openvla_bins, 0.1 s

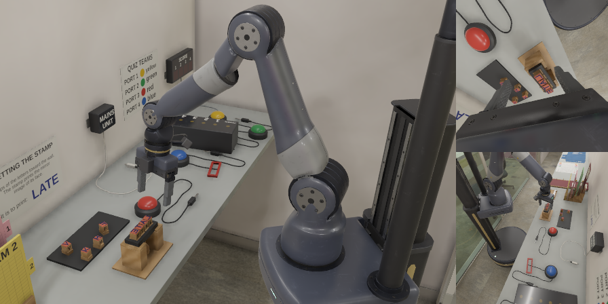R -196 111 1237, -13 92 38, 78 33 -54, 87. Base. Camera 853, 3 -88 -48

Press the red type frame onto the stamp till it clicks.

135 120 143 122 138 138 255 128 128 128
